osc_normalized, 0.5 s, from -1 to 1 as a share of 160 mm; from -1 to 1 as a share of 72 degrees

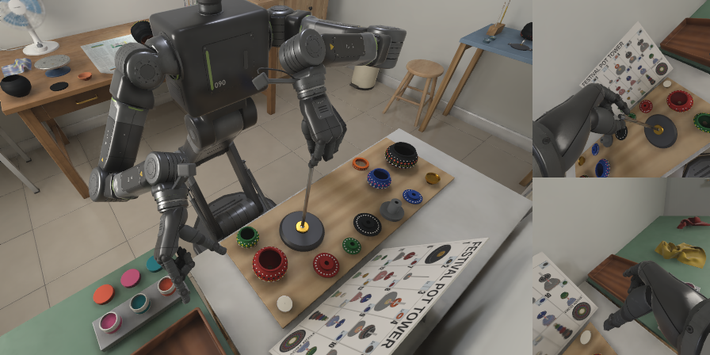R 477 -339 993, 69 28 -67, 38 -93 0, 68, tips 15 -9 124, 15 103 125, 6 44 74, -10 40 66, -21 39 59. L 443 -24 1089, 0 0 -100, -98 18 0, 0, tips 5 -37 125, 26 -54 125, 6 -45 69, -10 -42 62, -22 -41 56. Base. Camera 741 -383 1515, -55 41 -73, 61 79 -1

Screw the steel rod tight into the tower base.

[0.003, 0.001, -0.001, 0.000, 0.000, 0.000, -0.41, 0.000, 0.000, 0.000, 0.000, 0.000, 0.000, 0.000, 0.000, 0.000, 0.000, 0.000, 0.000, 0.000, 0.000, 0.000, 0.003, -0.001, -0.001, 0.000, 0.000, 0.000, 0.94, 0.036, 0.011, 0.002, -0.038, -0.024, 0.002, 0.000, 0.006, 0.020, 0.000, 0.003, 0.014, 0.001, 0.010, 0.015, 0.000, 0.000, 0.000]
